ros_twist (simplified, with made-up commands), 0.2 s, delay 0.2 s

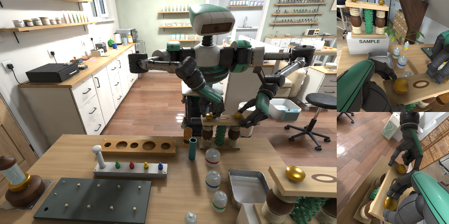R 531 -51 173, 1 0 -100, 2 100 0, 25, tips 15 25 124, 24 65 126, 6 66 126, -10 41 66, -21 39 60. L 535 76 152, -1 -71 -71, -100 1 0, 52, tips 15 -12 124, 24 -80 125, 6 -79 125, -10 -43 56, -22 -42 51. Base. Camera 1111 -194 530, -86 -4 -51, -3 100 -2

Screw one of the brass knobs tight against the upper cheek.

right_twist: {linear: {x: 0.001, y: -0.004, z: -0.001}, angular: {x: 0.00, y: 0.00, z: 0.00}}
right_gripper: {position: 0.008}
right_thumb: {thumb_x: 0.009, thumb_y: 0.094, thumb_z: -0.024}
right_index: {index_x: -0.008, index_y: -0.010, index_z: -0.013}
right_middle: {middle_x: 0.000, middle_y: -0.044, middle_z: -0.014}
right_ring: {ring_x: 0.000, ring_y: 0.000, ring_z: -0.015}
right_little: {little_x: 0.003, little_y: 0.001, little_z: -0.010}
left_twist: {linear: {x: 0.000, y: 0.000, z: 0.000}, angular: {x: 0.00, y: 0.00, z: 0.00}}
left_gripper: {position: 0.037}
left_thumb: {thumb_x: 0.000, thumb_y: 0.000, thumb_z: 0.000}
left_index: {index_x: 0.000, index_y: 0.000, index_z: 0.000}
left_middle: {middle_x: 0.000, middle_y: 0.000, middle_z: 0.000}
left_ring: {ring_x: 0.000, ring_y: 0.000, ring_z: 0.000}
left_little: {little_x: 0.000, little_y: 0.000, little_z: 0.000}
cmd_vel: {linear: {x: 0.000, y: 0.000}, angular: {z: 0.00}}
